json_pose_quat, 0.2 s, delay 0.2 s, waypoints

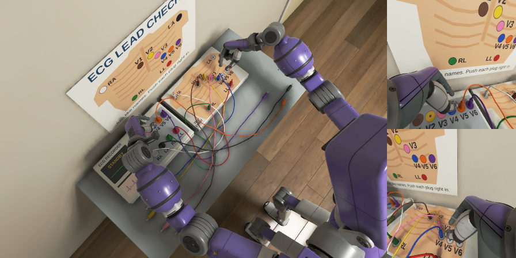R 676 -249 102, -5 58 -81, 100 3 -3, 6, tips 15 32 124, 16 61 126, 6 44 73, -10 40 66. L 735 119 114, 0 -60 -80, -100 0 -1, 5, tips 15 -32 124, 15 -62 126, 7 -43 74, -10 -40 66. Base. Camera 401 243 1054, 20 -21 -96, -75 -66 -1
{"right": {"position": [0.676, -0.249, 0.102], "rotation": [0.230, -0.665, -0.682, -0.201], "gripper": 0.006, "thumb": [0.015, 0.032, 0.124], "index": [0.016, 0.061, 0.126], "middle": [0.006, 0.044, 0.073], "ring": [-0.010, 0.040, 0.066]}, "left": {"position": [0.735, 0.119, 0.114], "rotation": [0.220, 0.670, -0.672, 0.224], "gripper": 0.005, "thumb": [0.015, -0.032, 0.124], "index": [0.015, -0.062, 0.126], "middle": [0.007, -0.043, 0.074], "ring": [-0.010, -0.040, 0.066]}, "base": [0.000, 0.000, 0.000]}

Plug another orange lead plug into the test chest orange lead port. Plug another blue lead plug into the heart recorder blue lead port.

{"right": {"position": [0.676, -0.250, 0.137], "rotation": [0.228, -0.665, -0.682, -0.200], "index": [0.017, 0.062, 0.126], "middle": [0.006, 0.043, 0.074], "ring": [-0.010, 0.041, 0.065]}, "left": {"position": [0.735, 0.119, 0.149], "rotation": [0.224, 0.670, -0.673, 0.220], "thumb": [0.015, -0.033, 0.125], "index": [0.016, -0.061, 0.125]}}
